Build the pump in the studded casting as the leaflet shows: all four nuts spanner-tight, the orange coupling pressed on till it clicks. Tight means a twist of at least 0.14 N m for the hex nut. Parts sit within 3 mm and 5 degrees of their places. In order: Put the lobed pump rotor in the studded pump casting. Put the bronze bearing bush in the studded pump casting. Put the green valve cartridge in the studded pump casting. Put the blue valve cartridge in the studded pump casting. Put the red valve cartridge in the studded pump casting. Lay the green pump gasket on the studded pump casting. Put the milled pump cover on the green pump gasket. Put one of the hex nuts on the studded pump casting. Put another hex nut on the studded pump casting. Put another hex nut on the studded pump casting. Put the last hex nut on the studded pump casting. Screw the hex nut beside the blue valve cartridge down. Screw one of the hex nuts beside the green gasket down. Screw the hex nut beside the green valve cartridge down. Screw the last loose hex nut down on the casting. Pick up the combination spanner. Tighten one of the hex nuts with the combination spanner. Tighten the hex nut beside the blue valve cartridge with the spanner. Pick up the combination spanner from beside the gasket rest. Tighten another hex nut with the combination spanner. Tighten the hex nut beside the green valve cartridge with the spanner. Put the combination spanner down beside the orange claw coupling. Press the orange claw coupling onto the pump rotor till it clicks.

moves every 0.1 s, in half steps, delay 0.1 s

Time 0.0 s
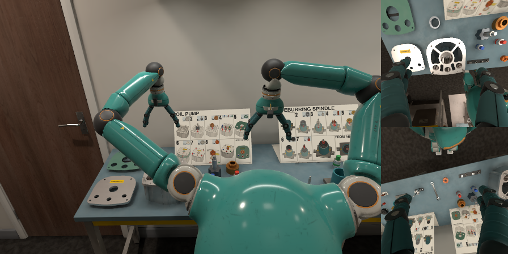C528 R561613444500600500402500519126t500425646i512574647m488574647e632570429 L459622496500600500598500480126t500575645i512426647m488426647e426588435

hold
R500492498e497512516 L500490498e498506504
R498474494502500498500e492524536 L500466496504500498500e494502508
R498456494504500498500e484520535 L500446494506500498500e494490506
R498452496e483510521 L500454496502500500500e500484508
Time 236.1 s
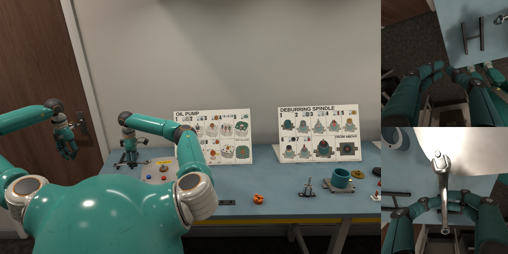C528 R421672496498600499506499400008t500486630i512512631m488511632e488619460 L357648481500600500594500466002t500510646i512491647m488490647e312593422

R505498522502534498500
R505498520500534500500
R503500520500534502500t500503499i500497499m500497499
R503502520502532500500t500502500i500497500m500497499
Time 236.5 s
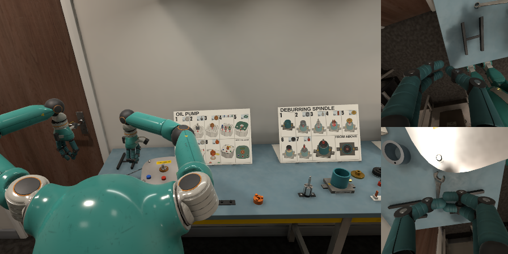C528 R422672500499600499480499402000t500494626i512505627m488504628e485619460 L357648481499600500594500466002t500510646i512491647m488490647e312593422

R505500518502532500500t500502500
R505500518500534500500t500503499i500497500m500497499
R505500516500528500500t500503499m500496499
R504500508500514500500i500497499
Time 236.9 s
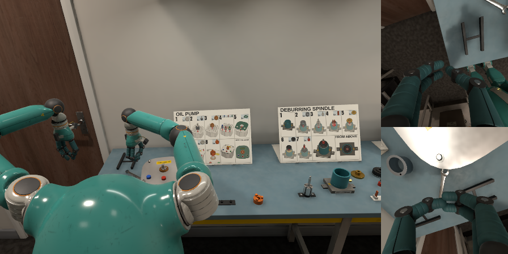C528 R423672505499600500456499410000t500495626i512503628m488503628e483619460 L357648481499600500594500466002t500510646i512491647m488490647e312593422

Rt500500501i500500501m500499501
R500500500t500498502i500501501m500501501
Rt500499502m500500501 Lt500505501i500495501m500496501
Ri500500501 Lt500521505i500479505m500480505
Lt500540505i500457505m500457505
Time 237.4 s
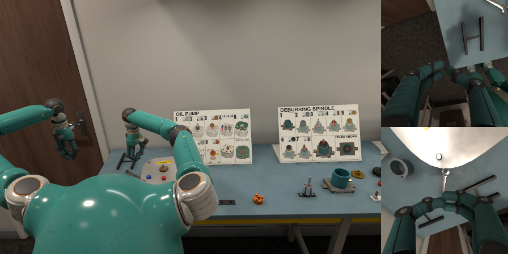C528 R423672505498600500453499412000t500493628i512504629m488503630e483619459 L357648481499600500594500466003t500511646i512490647m488490647e312593422

Lt500555500i500447501m500448501
Rt500501500 Lt500544496i500457496m500456496
Li500471494m500472494
Lt500514496
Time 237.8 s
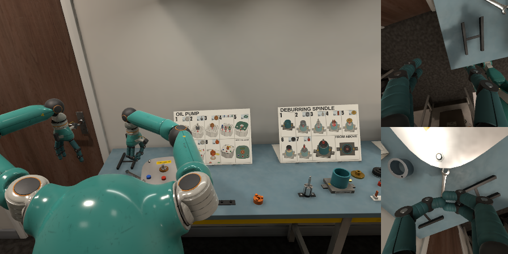C528 R423672505499600500453499412000t500493629i512504630m488503630e483619459 L357648481499600500594500466105t500563650i512440651m488440651e312593422

hold
Lt500502499i500499499m500498499
R500480500t500499500i500501500m500501500 Lt500491499i500509499m500508499
R500450500t500492501i500508501m500509501 Lt500487500i500512500m500511500
